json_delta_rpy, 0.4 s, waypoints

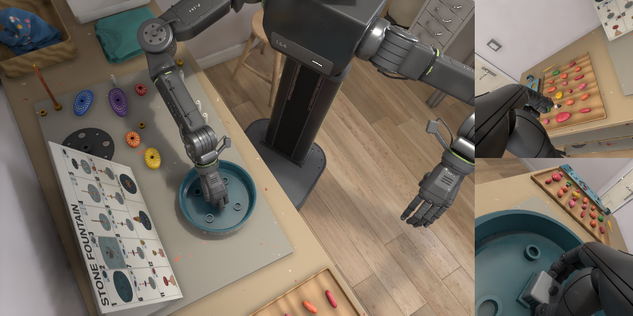R 524 8 48, 1 0 -100, 51 86 0, 30, tips 12 17 104, 19 59 105, 5 60 105, -9 36 47, -18 35 43. L 379 425 324, 0 0 -100, -100 0 0, 81, tips 13 10 103, 18 -89 104, 3 -90 105, -11 -90 102, -24 -88 86. Base. Camera 884 227 1068, -43 -21 -88, -55 83 7

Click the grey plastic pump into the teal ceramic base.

{"right": {"position": {"x": 0.3, "y": -1.4, "z": -4.8}, "rotation": {"roll": 0.1, "pitch": 0.0, "yaw": 0.0}, "grip": 0.19, "thumb": {"thumb_x": 3.5, "thumb_y": 32.1, "thumb_z": -12.1}, "index": {"index_x": -1.7, "index_y": -17.5, "index_z": -5.2}, "middle": {"middle_x": -0.7, "middle_y": -16.7, "middle_z": -6.3}, "ring": {"ring_x": -0.2, "ring_y": 0.3, "ring_z": -0.2}, "little": {"little_x": 0.3, "little_y": 0.0, "little_z": 0.0}}, "left": {"rotation": {"roll": 0.1, "pitch": 0.0, "yaw": 0.0}}}
